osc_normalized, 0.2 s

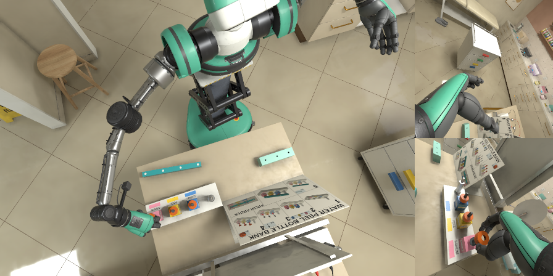R 499 -579 175, 0 0 -100, 76 65 0, 27, tips 15 25 124, 24 66 125, 6 68 125, -10 43 56, -22 42 51. L 385 315 544, 86 -39 -34, -22 -87 44, 96, tips 15 12 123, 21 -106 124, 4 -106 125, -13 -107 122, -28 -104 102. Base. Camera 543 -348 1110, -24 12 -96, 45 89 0

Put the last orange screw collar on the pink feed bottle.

[0.005, -0.004, -0.011, 0.000, 0.000, 0.000, 0.75, 0.000, 0.000, 0.000, 0.000, 0.000, 0.000, 0.000, 0.000, 0.000, 0.000, 0.000, 0.000, 0.000, 0.000, 0.000, 0.000, 0.000, 0.000, 0.000, 0.000, 0.000, -1.00, 0.000, 0.000, 0.000, 0.000, 0.000, 0.000, 0.000, 0.000, 0.000, 0.000, 0.000, 0.000, 0.000, 0.000, 0.000, 0.000, 0.000, 0.000]
